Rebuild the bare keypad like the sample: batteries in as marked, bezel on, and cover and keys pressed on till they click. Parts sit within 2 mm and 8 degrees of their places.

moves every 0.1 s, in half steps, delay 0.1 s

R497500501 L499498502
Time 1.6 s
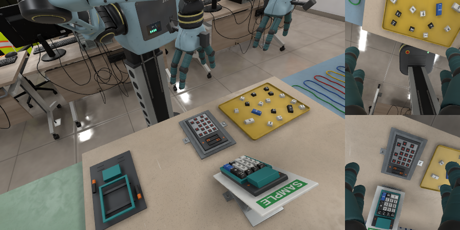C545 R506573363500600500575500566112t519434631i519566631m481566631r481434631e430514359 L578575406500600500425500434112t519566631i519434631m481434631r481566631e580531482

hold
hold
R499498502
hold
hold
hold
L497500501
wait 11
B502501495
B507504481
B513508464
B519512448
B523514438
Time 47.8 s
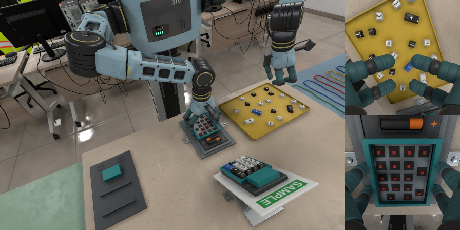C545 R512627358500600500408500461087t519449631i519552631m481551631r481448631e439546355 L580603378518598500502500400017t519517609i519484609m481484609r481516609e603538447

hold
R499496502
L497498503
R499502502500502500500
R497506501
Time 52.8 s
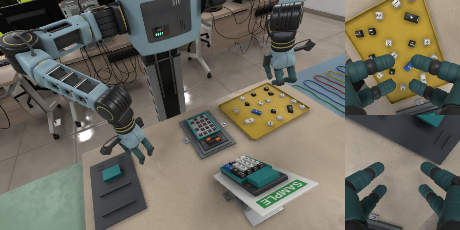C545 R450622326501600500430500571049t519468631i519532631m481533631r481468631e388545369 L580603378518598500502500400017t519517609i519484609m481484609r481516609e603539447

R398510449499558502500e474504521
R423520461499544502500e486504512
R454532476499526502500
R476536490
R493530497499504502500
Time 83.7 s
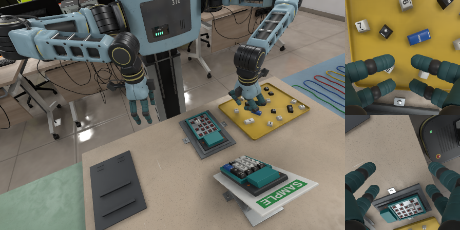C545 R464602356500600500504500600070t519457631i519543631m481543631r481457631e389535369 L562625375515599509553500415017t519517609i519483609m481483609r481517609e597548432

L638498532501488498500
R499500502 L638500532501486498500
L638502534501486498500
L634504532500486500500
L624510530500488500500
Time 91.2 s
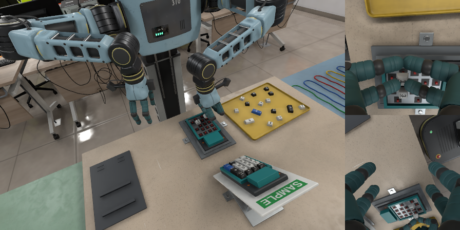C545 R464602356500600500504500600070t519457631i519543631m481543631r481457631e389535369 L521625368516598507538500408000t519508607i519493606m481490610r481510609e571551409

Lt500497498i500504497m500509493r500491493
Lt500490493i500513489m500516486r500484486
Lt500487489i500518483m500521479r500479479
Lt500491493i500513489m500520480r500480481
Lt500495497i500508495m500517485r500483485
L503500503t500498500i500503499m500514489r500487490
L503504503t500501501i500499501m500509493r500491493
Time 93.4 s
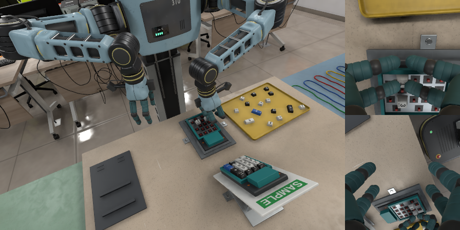C545 R464602356500600500504500600070t519457631i519543631m481543631r481457631e389535369 L522629368515599506538500408002t519509607i519491606m481490608r481510608e572553409

Lt500488490i500517485m500521481r500479481
Lt500492494i500511490m500520481r500480481
L500498504t500496497i500507495m500517485r500483485
Lt500499500i500502499m500513490r500487490
Lt500502502i500498502m500509494r500491494
L501498503t500505503i500494504m500504497r500496497
Lt500505503i500493504m500503498r500497498
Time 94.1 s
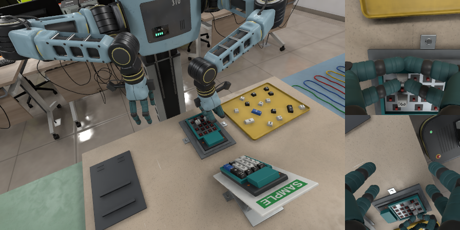C545 R464602356500600500504500600070t519457631i519543631m481543631r481457631e389535369 L522628368516598507538500408000t519508606i519494604m481490609r481510609e572553409

L501494503t500505502i500493503m500501498r500499498
L501490503t500506502i500492503m500497500r500502500
L507482503t500508501i500491502m500494500r500506500e506486502
L516478504500502500500t500506501m500493501e509480504
L542480504500504500500i500496500e528482516
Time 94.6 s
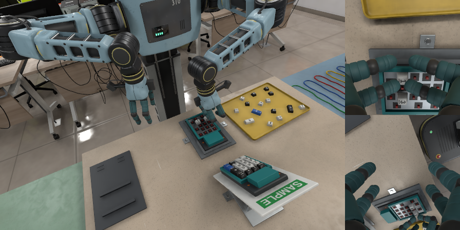C545 R464602356500600500504500600070t519457631i519543631m481543631r481457631e389535369 L522626368516598507538500408018t519517609i519483609m481487609r481513609e572551409

L569486507500508500500t500501500i500499500
L603494508500512500500t500499500i500501500r500501500
L626498510500514500500
L641500511500516500500
L647500512500516500500t500499500
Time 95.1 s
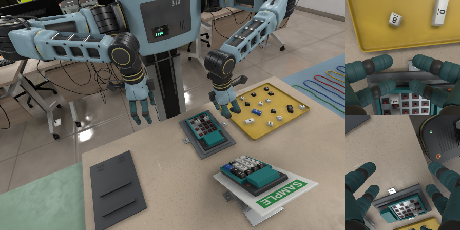C545 R464602356500600500504500600070t519457631i519543631m481543631r481457631e389535369 L541624369516599505531500405020t519518609i519482609m481483610r481516609e586548419

L646498514500516500500
L647498512500516500500t500499500i500501501
L647498512501518498500
L649500512501518498500i500501500
L647500512501516498500e533496561
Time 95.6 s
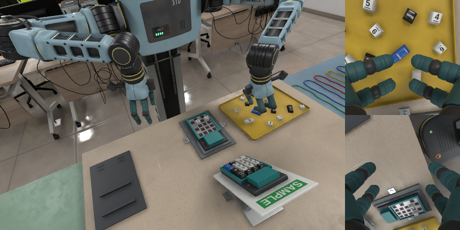C545 R464602356500600500504500600070t519457631i519543631m481543631r481457631e389535369 L572624371516599503519500402018t519517609i519483609m481483610r481516609e599548436

L647500512500516500500e526498552
L645500511501516498500e520498545
L641502511499516497500e515502537
L624514511499514497500
L603526508499512497500
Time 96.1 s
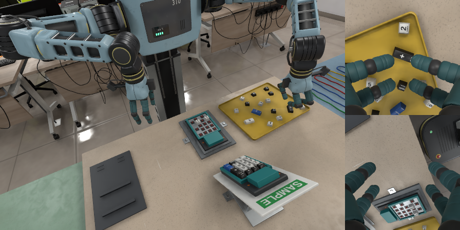C545 R464602356500600500504500600070t519457631i519543631m481543631r481457631e389535369 L603625373516599502507501400018t519517609i519483609m481483610r481516609e603548446

L569538507
L537544505
L514536502498502499500
L502526501
hold
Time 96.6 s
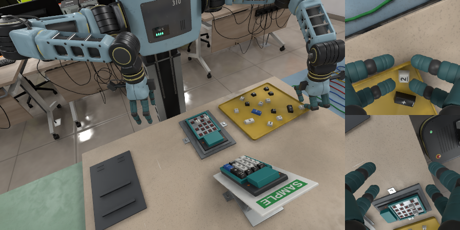C545 R464602356500600500504500600070t519457631i519543631m481543631r481457631e389535369 L616633374517599501502501400018t519517609i519483609m481483610r481516609e603551446

hold
hold
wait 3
L497498501
L496498500
hold
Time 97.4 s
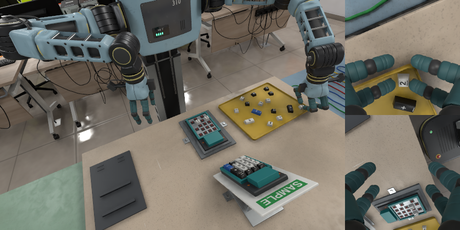C545 R464602356500600500504500600070t519457631i519543631m481543631r481457631e389535369 L615634374517599500502500400018t519517609i519483609m481483610r481516609e603552445

hold
hold
Lt500496500i500503500m500504500r500496500
Lt500495500i500505500m500505500r500495500
Lt500495500m500505500r500495500
Lt500495500i500505500m500505500r500495500
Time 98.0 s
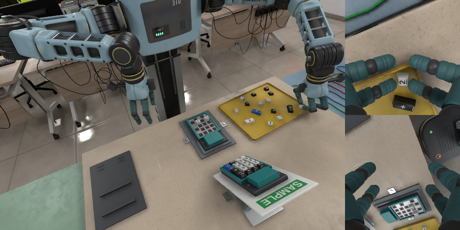C545 R464602356500600500504500600070t519457631i519543631m481543631r481457631e389535369 L615634374517599500502500400011t519513609i519486609m481487610r481513609e603552445

Lt500495500i500505500m500505500r500495500
Lt500495500i500505500m500505500r500497500
Lt500495500i500505500m500500499r500500499
Lt500496500i500505500r500501499
Lt500498498i500503497m500505496r500495496
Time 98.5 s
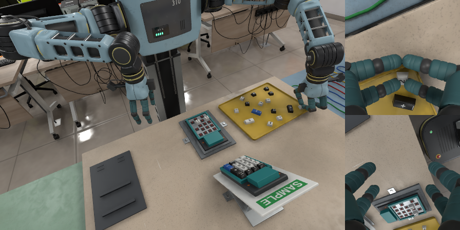C545 R464602356500600500504500600070t519457631i519543631m481543631r481457631e389535369 L615633374517599500502500400000t519506609i519492609m481490610r481510610e603552445

L499496502t500499498i500502498m500505498r500495498
L499488502
L497474501500502500500
L493458501500506500500
L479450498500516500500
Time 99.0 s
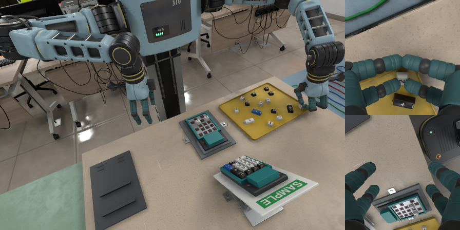C545 R464602356500600500504500600070t519457631i519543631m481543631r481457631e389535369 L615631374517599500501500400000t519506608i519493609m481490610r481510610e603550446

L466454494500528500500
L446468488500542500500
L430482486500554500500
L416492482500564500500
L410496482500568500500
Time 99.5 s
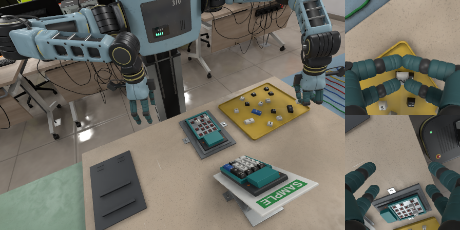C545 R464602356500600500504500600070t519457631i519543631m481543631r481457631e389535369 L607624372517599496479500402000t519506608i519493609m481490610r481510610e604548447

L407498483500570500500e493492482
L407500485500570500500
L406500487500570500500
L404500486499570502500
L404500486501570503500
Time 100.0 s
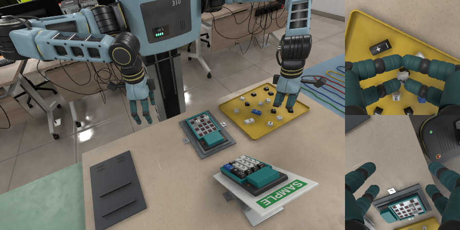C545 R464602356500600500504500600070t519457631i519543631m481543631r481457631e389536369 L585624367513598488430501429000t519506608i519493609m481490610r481510610e602547443

L401498487501572503500
L401498489500572500500
L402498489500570500500i500501499
L402500491499570502500e478496460
L402500491499570502500
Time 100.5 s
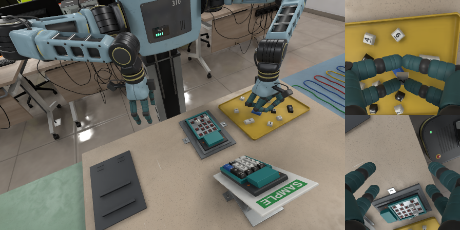C545 R464602356500600500504500600070t519457631i519543631m481543631r481457631e389535369 L564624364505599484403501474000t519506608i519493609m481490610r481510610e598547435

L401498493499570502500
L402498496499570502500
L402498496499570502500
L401498498499570502500
L401498498499572502500
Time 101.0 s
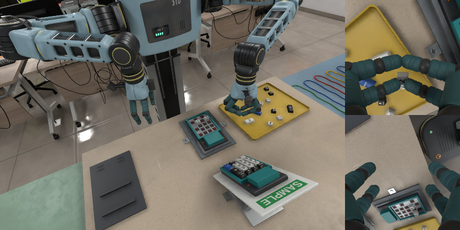C545 R464602356500600500504500600070t519457631i519543631m481543631r481457631e389535369 L543624362496599483404501526000t519506608i519493609m481490610r481510610e592547426

L402500500499572502500
L404500501499570502500
L406498502499570502500
L408500503499568502500i500502499
L412500504500566500500
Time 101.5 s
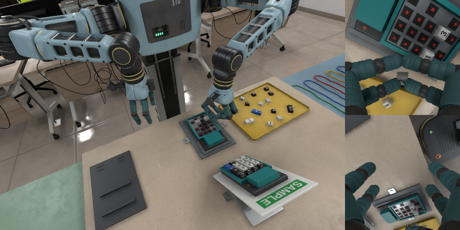C545 R464602356500600500504500600070t519457631i519543631m481543631r481457631e389535369 L522624361488599488430500571000t519506608i519493609m481490610r481510610e583549416

L424502505500558500500
L439502505499546502500
L462504503499530502500
L477502503499518502500i500501499
hold
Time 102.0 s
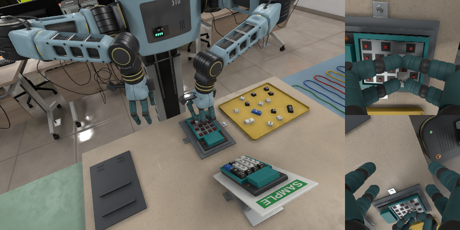C545 R464602356500600500504500600070t519457631i519543631m481543631r481457631e389535369 L508625362484599493460500592000t519506608i519493609m481490610r481510610e575551411

hold
hold
Li500502499
hold
hold
L503500503
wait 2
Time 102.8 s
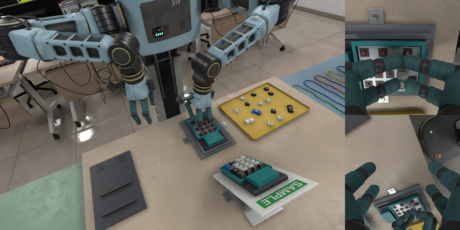C545 R464602356500600500504500600070t519457631i519543631m481543631r481457631e389535369 L507625362484598494462500592000t519506608i519493608m481490610r481510610e575551411

hold
L503498503
L506498502
L507502503
L508506501i500501499
L506514502
L504520502
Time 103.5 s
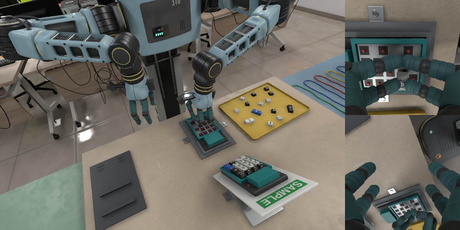C545 R464602356500600500504500600070t519457631i519543631m481543631r481457631e389535369 L508625362484598494462500592000t519506608i519493608m481490610r481510610e576552411

L501524503i500502499
L501526503e494508498
L501526503
L499528502
L499528502
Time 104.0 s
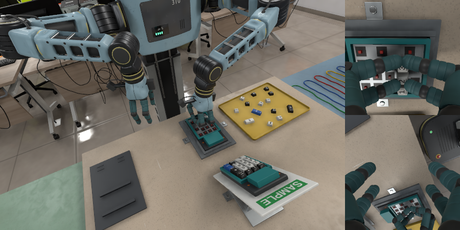C545 R464602357500600500504500600070t519457631i519543631m481543631r481457631e390535369 L508629362484599493462500592000t519506608i519493608m481490608r481510608e575553411

hold
hold
L501520503r500495501
L501514503
L501506503
L501500503i500501499
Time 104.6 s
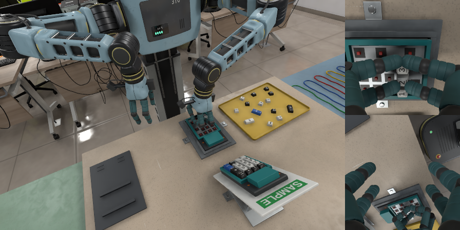C545 R464602357500600500504500600070t519457631i519543631m481543631r481457631e390535369 L508629362485599494462500592000t519506608i519493608m481490607r481511607e574553410

L501496503
L501496503
Li500502499
hold
hold
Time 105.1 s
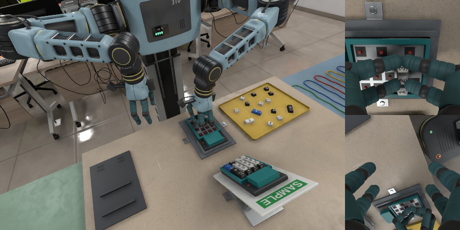C545 R464602356500600500504500600070t519457631i519543631m481543631r481457631e389535369 L508628362484599494462500592000t519506608i519493608m481490610r481510610e575552411

L501496503t500501500i500501500m500504498r500496498
L501492503t500504500i500497500m500499498r500500498
L505482504t500509501i500492501m500495499r500505499
L512476507500504500500t500509500i500491500m500493499r500506499
L534478517500512500500r500506500
L558486527500522500500t500503500i500496500
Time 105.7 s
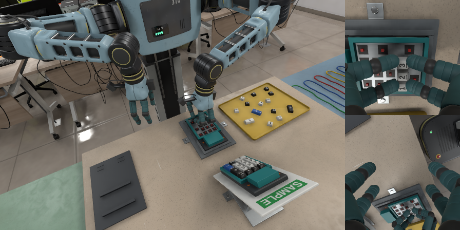C545 R464602356500600500504500600070t519457631i519543631m481543631r481457631e389535369 L509625363484598494463500593013t519515609i519486609m481486609r481514609e577551412

L588494539500532500500
L610498548500540500500
L621502553500544500500
L621508553500544500500
L604520546501538498500
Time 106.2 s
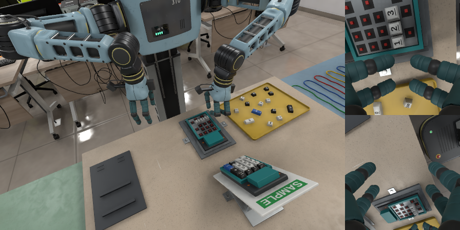C545 R464602356500600500504500600070t519457631i519543631m481543631r481457631e389535369 L529624371482598497488501599017t519516609i519483609m481483609r481517609e593550427

L580534538503530499500
L551542523503520499500
L527542513
L510534506e500508500
L503522503
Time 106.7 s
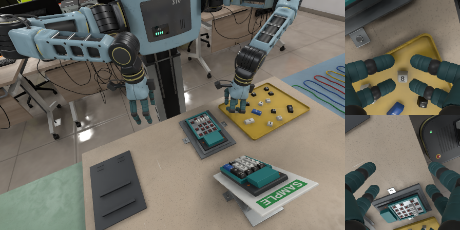C545 R464602356500600500504500600070t519457631i519543631m481543631r481457631e389535369 L543632377482598501505500600017t519516609i519483609m481483609r481517609e597553434

hold
hold
hold
Lt500495500i500505500m500505500r500495500
hold
Lt500495500i500505500r500495500
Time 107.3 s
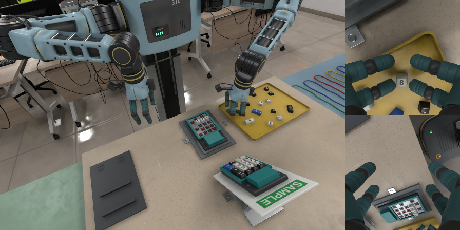C545 R464602356500600500504500600070t519457631i519543631m481543631r481457631e389535369 L543634377483598501505500600013t519514609i519485609m481485609r481515609e597553433

Lt500495500i500505500m500505500r500495500
Lt500495500i500505500m500505500r500495500
Lt500495500i500505500m500502500r500497500
Lt500495500i500505500m500499500r500501500
Lt500499499i500501499m500502498r500498498
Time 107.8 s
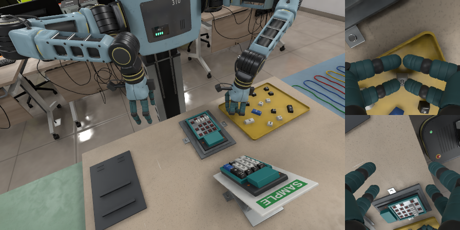C545 R464602356500600500504500600070t519457631i519543631m481543631r481457631e389535369 L543633377483598501505500600000t519507609i519492609m481490609r481510610e597553433

Lt500497497i500505495m500507495r500493495
L499494502t500500499i500501498m500503499r500497499
L499486502m500503499r500497499
L498470499500498500500
L494454498500492500500
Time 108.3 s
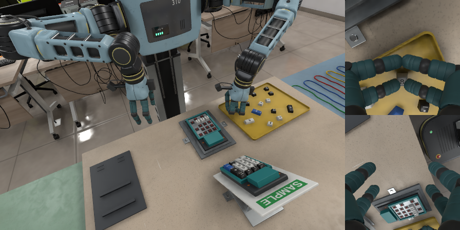C545 R464602356500600500504500600070t519457631i519543631m481543631r481457631e389535369 L543632377483598501505500600000t519506609i519493608m481490609r481510609e597552433

L487450490500478500500r500497498
L479456483500464500500
L470472472500446500500
L465486464500432500500
L461494460500424500500
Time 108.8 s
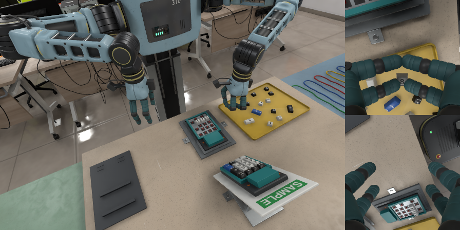C545 R464602356500600500504500600070t519457631i519543631m481543631r481457631e389535369 L539624372483599496476500597000t519506609i519493608m481490609r481510609e596549431

L459498459500420500500e471496460
L461498460498418499500e466492457
L462498460498418499500
L463500463498418499500
L463498463497418501500
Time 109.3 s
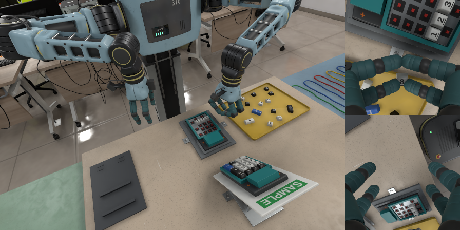C545 R464602356500600500504500600070t519457631i519543631m481543631r481457631e389535369 L530624363489599488425500567000t519506609i519493608m481490609r481510609e588548422

L465498464497416501500
L466498466498416499500
L467500469498416499500
L467500469498418499500
L469500472498420499500
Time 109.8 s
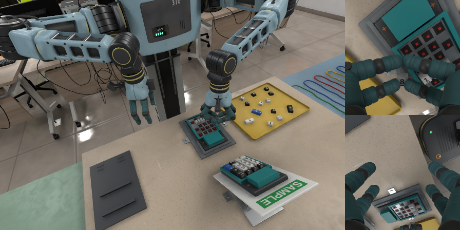C545 R464602356500600500504500600070t519457631i519543631m481543631r481457631e389535369 L523624355499599483401500511000t519506609i519493608m481490609r481510609e579549413

L471500475498424499500
L475502481497434501500
L480502485497448501500
L486502492499466502500
L493502497500480500500
